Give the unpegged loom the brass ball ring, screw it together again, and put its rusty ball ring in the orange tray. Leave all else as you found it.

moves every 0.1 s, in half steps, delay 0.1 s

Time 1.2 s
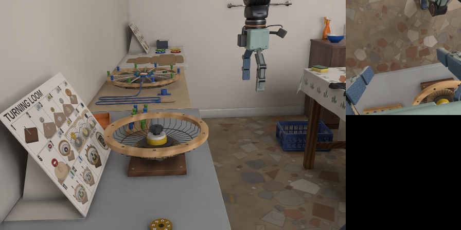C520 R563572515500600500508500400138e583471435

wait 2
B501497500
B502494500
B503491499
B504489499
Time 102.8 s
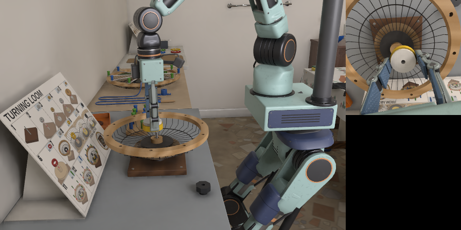C520 R484585478499600500522500402058e552465501

R508534516502502498500
R504532506502502500500
R500520502
R500506500
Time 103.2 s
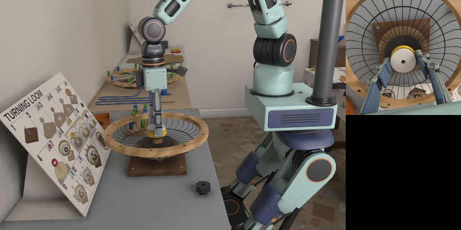C520 R485592481500600500520500402058e550465501

hold
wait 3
R498502500
R498506500
R500508500
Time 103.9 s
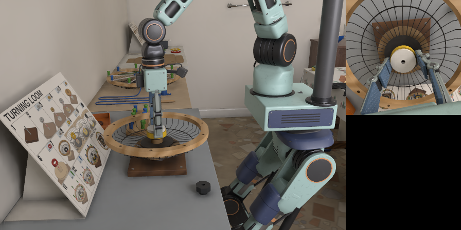C520 R485593481500600500520500402058e550466501

R500510500
R500508500
R500506500
R500504500
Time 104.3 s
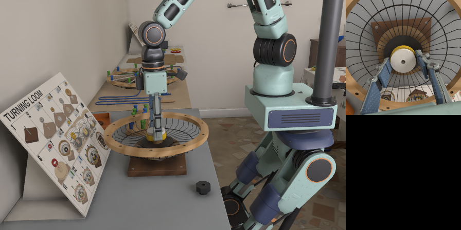C520 R485595481500600500520500402058e549466500

R500504500
R500508500
R500510500
R500510500
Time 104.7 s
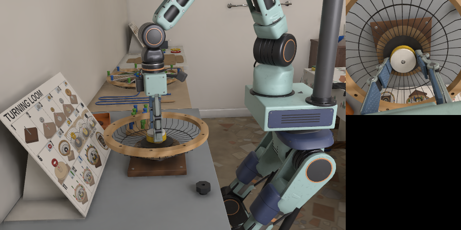C520 R485596481500600500520500402058e548467500

R500508500
R500506500
hold
hold
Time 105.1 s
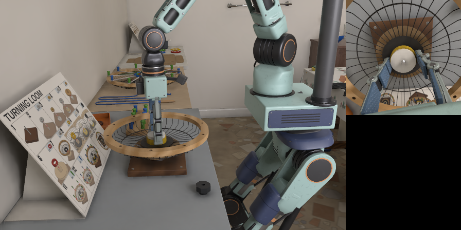C520 R485598481500600500520500402058e547467499

R500500500500500500514
hold
hold
hold
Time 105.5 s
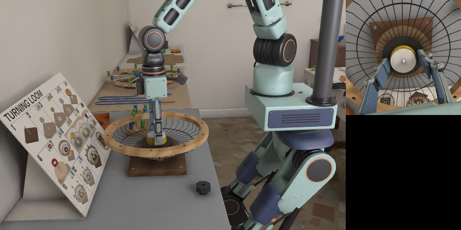C520 R485598481500600500520500402071e547467499

R500498500
R500482500
R502464498500498500500
R506450492500492500500
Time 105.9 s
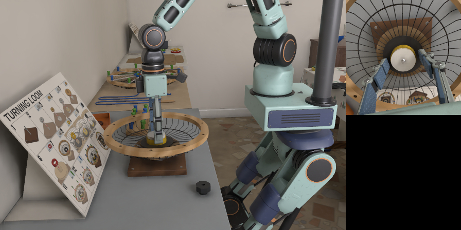C520 R485595481500600500520500402072e548467499

R512450484500482500500
R521464471500464500500
R531478455500448498500
R544492439500428498500
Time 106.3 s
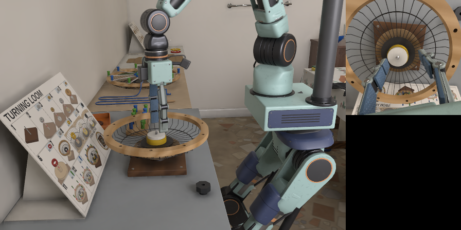C520 R489586476500600500540500408072e554463503

R552498427500414500500e518496490
R558500420500408500500e518498486
R556502420500408500500
R554502420500406500500
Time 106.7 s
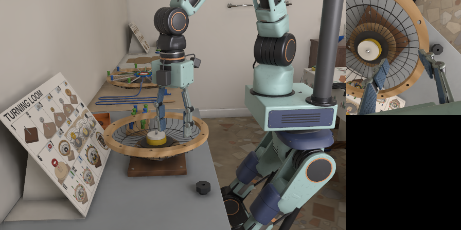C520 R500585460500600500587500451072e557462502

R556500420500408500500
R552502429500416500500
R542506441500430498500
R531514457500448498500
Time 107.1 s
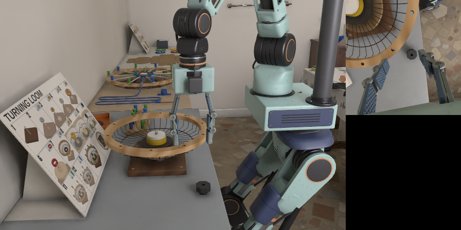C520 R512586444500600500599500516072e558463498

R519522471498466500500
R511540482498480500500
R508558490500490500500
R504570494500492500500
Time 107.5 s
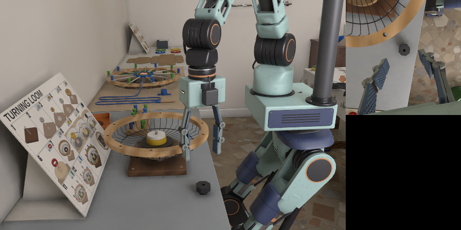C520 R516593438500600500592500538072e556466494

R504570496498492500500
R502560498
R502542498
R502520498500500500500
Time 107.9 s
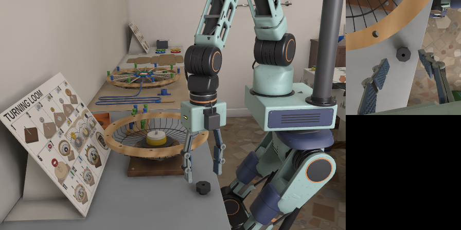C520 R517607437500600500591500543072e550471487

R500504500
hold
hold
R500516500500500500484
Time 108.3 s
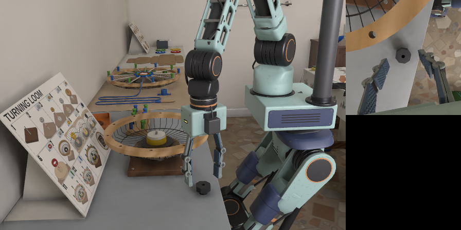C520 R517608437500600500590500543072e549472486

R500530500
R500536500e493516478
R500530500
R500518500
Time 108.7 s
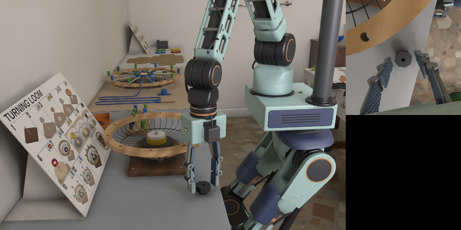C520 R517614437500600500590500543056e548475483

hold
R500500500
hold
R500500500500500500471
hold
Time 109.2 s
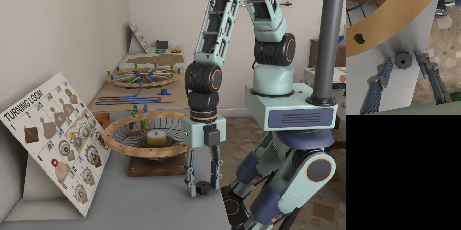C520 R517616437500600500590500543056e547476482

hold
hold
hold
hold
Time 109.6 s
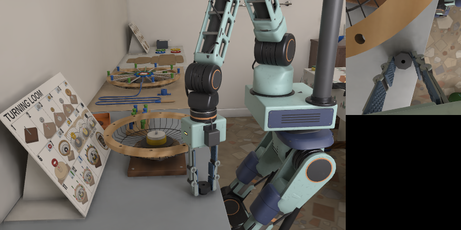C520 R517616437500600500590500543039e547476482

R500496500
R500480500
R500458502500498500500
R494432508500492500500
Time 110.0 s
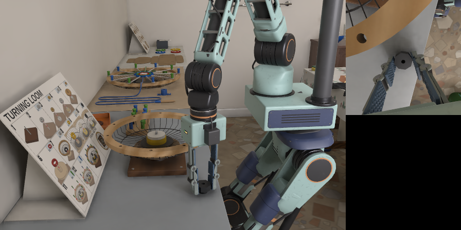C520 R517614437500600500590500543038e548475483

R488414516500484500500
R483406524500476500500
R479410531502468500500
R471430543502456498500
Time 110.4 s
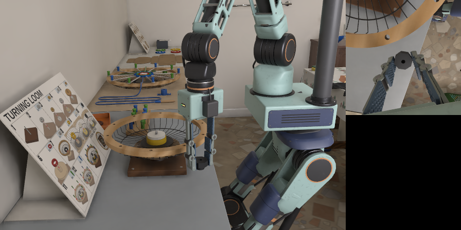C520 R514596440499600499585501553038e553467494

R461452553502444498500
R450474569500426500500
R442492580500414500500
R436498590502406500500
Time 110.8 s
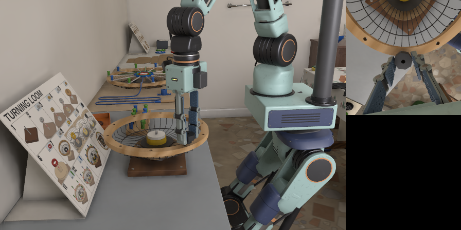C520 R506584452500600500555500584038e554463505

R436500590502406500500e483500534
R442500584500410500500
R448502573500420502500
R462504555502440502500
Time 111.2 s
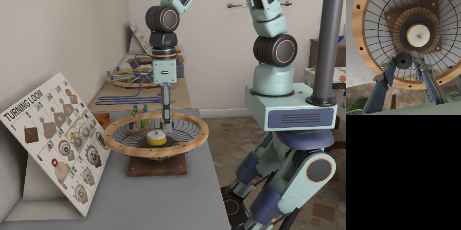C520 R492584471501600499488501599038e550462513

R473504541502456500500e481504527
R483512524502472500500e477508529
R490522512500486502500e477510519
R496520502
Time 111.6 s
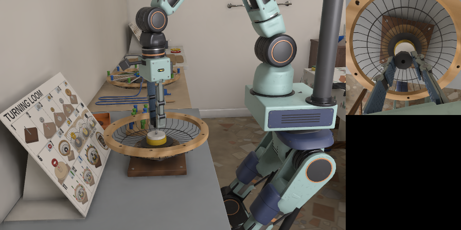C520 R486586481500600500455500589038e545464520

hold
R500502500500500500500
hold
hold
R502502502
